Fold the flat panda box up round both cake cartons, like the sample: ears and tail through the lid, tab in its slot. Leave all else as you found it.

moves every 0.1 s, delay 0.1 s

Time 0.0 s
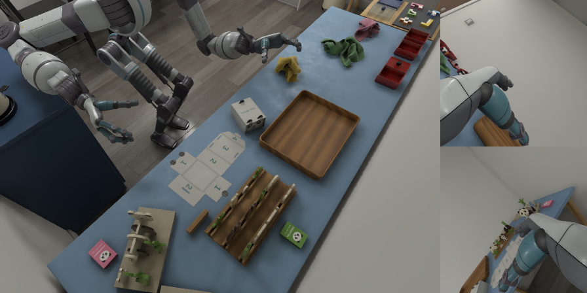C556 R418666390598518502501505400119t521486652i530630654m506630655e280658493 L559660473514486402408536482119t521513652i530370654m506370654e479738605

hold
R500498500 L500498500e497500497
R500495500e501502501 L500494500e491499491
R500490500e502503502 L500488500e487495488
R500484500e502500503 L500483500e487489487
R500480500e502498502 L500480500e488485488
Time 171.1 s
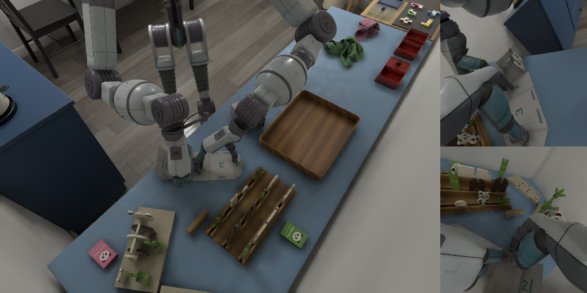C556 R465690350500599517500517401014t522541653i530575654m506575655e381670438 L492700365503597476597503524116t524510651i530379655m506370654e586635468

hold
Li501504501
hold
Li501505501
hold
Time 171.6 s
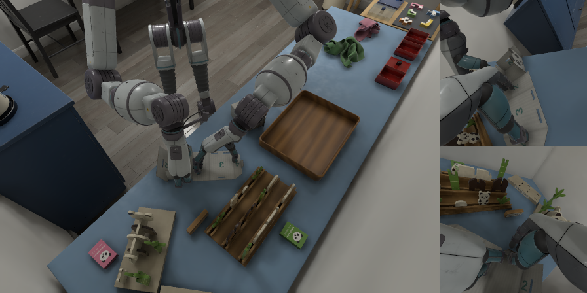C556 R465690350500599517500517401014t522541653i530575654m506575655e381670437 L492700365503597476597503524115t524510651i530379655m506370654e586635468

Li501506501
hold
Li501507502
hold
Li500508502
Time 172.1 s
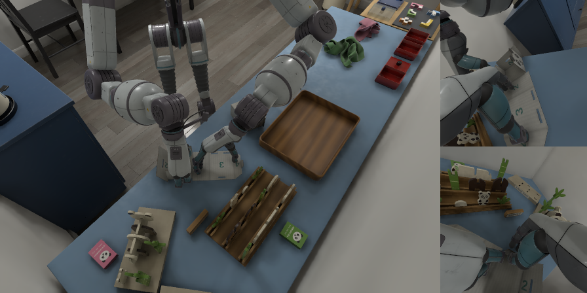C556 R465690350500599517500517401014t522541653i530575654m506575655e381670437 L492700365503597476597503524115t524510651i530379656m506370654e586635468

hold
Li501507501
Li501506501
hold
hold
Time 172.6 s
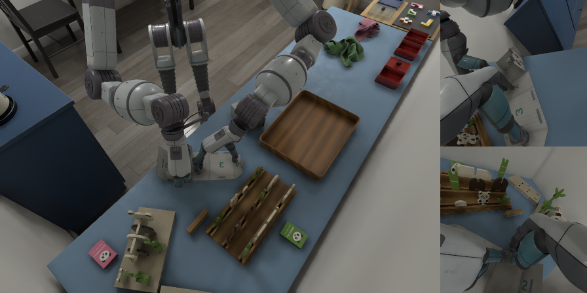C556 R465690350500599517500517401014t522541653i530575654m506575655e381670437 L492700365503597476597503524116t523511651i529380656m506370654e586635468

hold
hold
hold
hold
hold
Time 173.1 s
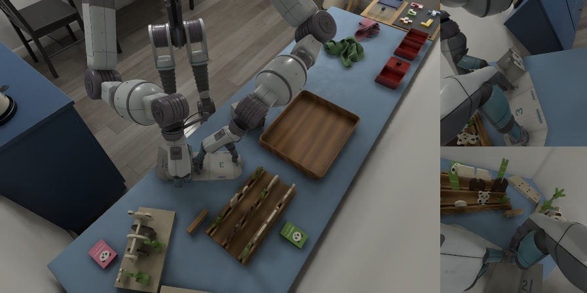C556 R465690350500599517500517401014t522541653i530575654m506575655e381670438 L492700365503597476597503524116t523511651i529380656m506370654e586635468

hold
hold
hold
hold
Li501505501
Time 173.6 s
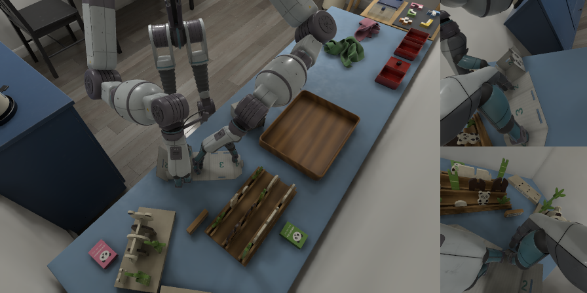C556 R465690350500599517500517401014t522541653i530575654m506575655e381670438 L492700365503597476597503524116t523511651i529380656m506370654e586635468

hold
R500501498
R500501497
hold
hold
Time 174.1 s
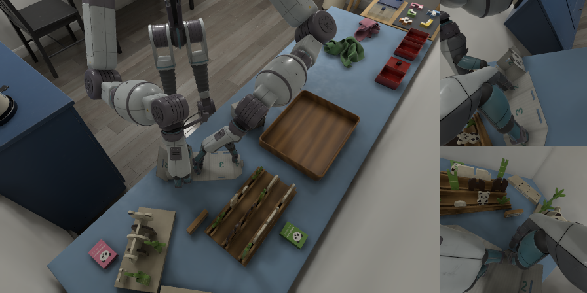C556 R465690349500599517500517401014t522541653i530575654m506575655e381670437 L492700365503597476597503524115t524511651i530379656m506370654e586635468

hold
hold
Lt501498501
R500500499
hold
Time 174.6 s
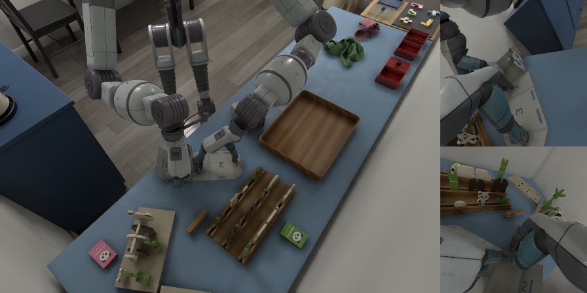C556 R465690349500599517500517401014t522541653i530575654m506575655e381670437 L492700365503597476597503524115t523511651i530380656m506370654e586635468

hold
Li501503501
hold
Li501504501
Li501503500
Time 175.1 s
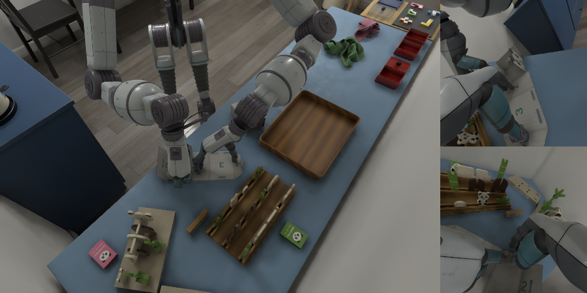C556 R465690349500599517500517401014t522541653i530575654m506575655e381670437 L492700365503597476597503524115t524510652i530379656m506370654e586635468

Lt500499500i501502500
hold
hold
Lt501499500
Li501503501
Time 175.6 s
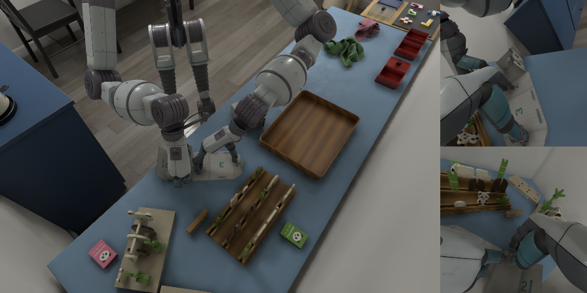C556 R465690349500599517500517401014t522541653i530575654m506575655e381670437 L492700365503597476597503525115t523510651i530379655m506370654e586635468

Li501504501
hold
hold
hold
hold
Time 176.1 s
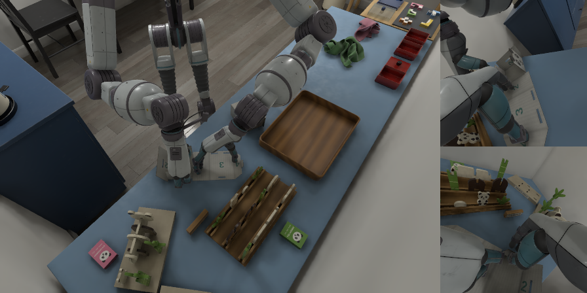C556 R465690349500599517500517401014t522541653i530575654m506575655e381670437 L492700365503597476597503524115t523510651i530379656m506370654e586635468

Li501504501
hold
hold
Li501506501
Li501505501
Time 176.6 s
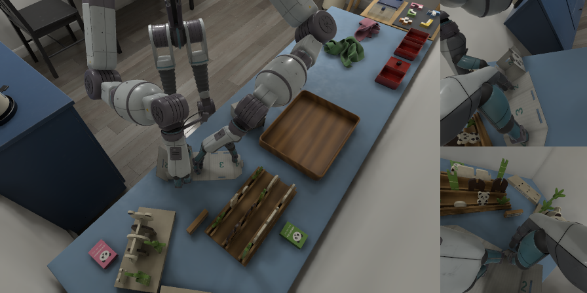C556 R465690349500599517500517401014t522541653i530575654m506575655e381670437 L492700365503597476597503524115t523510651i530379656m506370654e586635468

Li501506501
Li501504501
hold
hold
Li501506501
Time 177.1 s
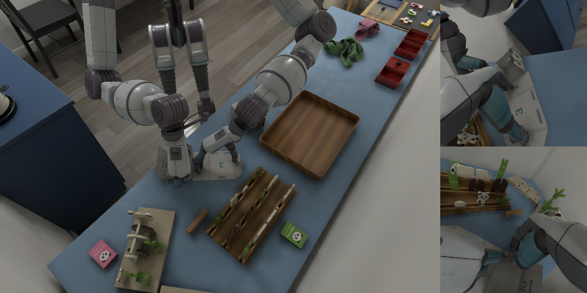C556 R465690349500599517500517401014t522541653i530575654m506575655e381670437 L492700365503597476597503524115t523510651i530379656m506370654e586635468

Li501505501
hold
Li501504501
hold
hold
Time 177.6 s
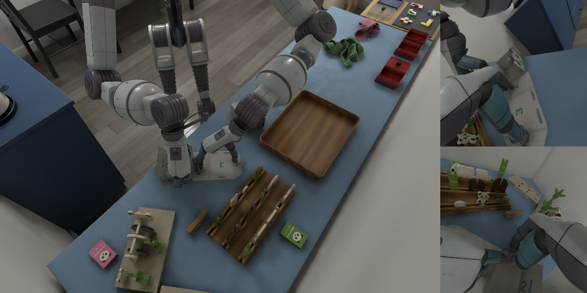C556 R465690349500599517500517401014t522541653i530575654m506575655e381670437 L492700365503597476597503524115t523510651i530379656m506370654e586635468

Li501505501
hold
hold
hold
hold
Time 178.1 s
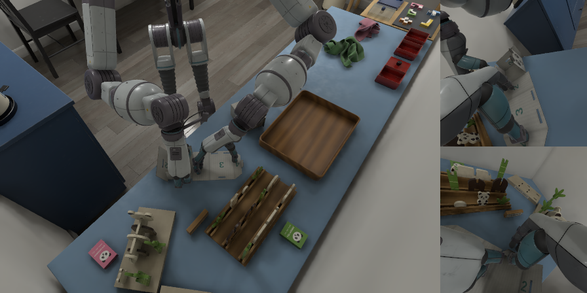C556 R465690349500599517500517401014t522541653i530575654m506575655e381670437 L492700365503597476597503524115t523510651i530380656m506370654e586635468

hold
R500496502t500497500i500503500m500503500
R500489504t500494500i500507500m500507500
R500479502t500491500i500510500m500510500e499495492
R499472500500500500500t500489500i500511500m500511500
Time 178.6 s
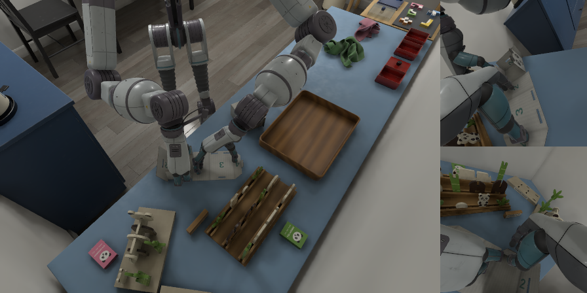C556 R465685351500599517500517401026t521535653i530581654m506581655e381669436 L492700365503597476597503524115t523510651i530379656m506370654e586635468

R493471501496501499500t500489500i500511500m500511500
R485476504492502498500t500489500i500510500m500510500
R471482507485504497500t500489500i500510500m500510500
R460486509479506496500t500489500i500511500m500511500 L501508499500499499500
R455490507477508495500t500491500 L501508498500497499500
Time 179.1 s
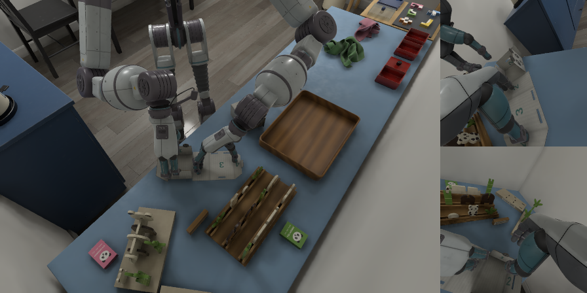C556 R453672353505600494494494400060t521518653i530599654m506599655e368670444 L492700364503597476597503525115t523511651i530380656m506370654e586635468

R455492499479509495500e452503539 L501508497500496499500
R455495486483511496500e462498529 L502508496500496498500
R456498473486512497500 L501508495500495498500i499504501
R456501462490514498500 L501508495501494499500t502499500i498504501
R457503457495514498500e496498498 L501508496501494499500i498503500
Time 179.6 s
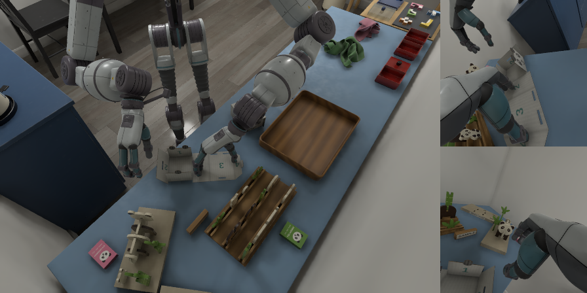C556 R429668343506593463473466410070t521513653i530603654m506603655e351670458 L492700363504597476595503532115t523510651i531380656m506370654e585636468

R457502454498514498500e500495488 L502508496500495498500i498501500
R457501453501514499500e504493481 L501508496500495498500
R459502452504514499500e509492474 L501508497500496499500
R463503451507513499500e513489468 Li500503500
R472507452510511500500e519487462 Lt503499500i500502500
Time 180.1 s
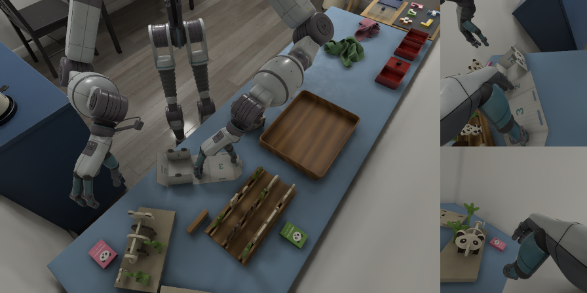C556 R406669319501594467450472418070t521513653i530603654m506603655e354666446 L492700362507597476593503537115t523510651i529379656m506370654e584637468

R483509453512509502500e524484458
R494514455514507503500e531481454
R501516456516506503500e536477452 L502508499501498499500t503498501
R507520458516505503500e539474453 Li500503501
R509522462515504504500 Li499504501
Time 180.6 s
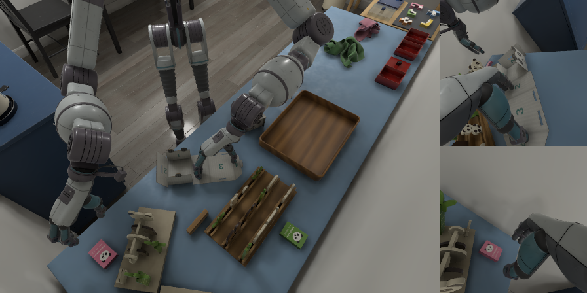C556 R402678294494600497439494421070t521513653i530603654m506603655e370655421 L492700362507597476592503538115t523510651i530379656m506370654e584637468

R507526472511503503500
R505529482507501502500 Li499504501
R503530492503500501500
R502525497 Lt503499500i500505501
R502517499
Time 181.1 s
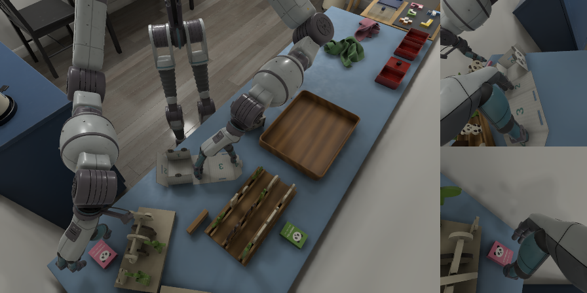C556 R403692288492599507438500422070t521513653i530603654m506603655e381649413 L492700362507597477592503538115t523510651i529379656m506370654e584637468

R501507499
hold
hold
hold
hold
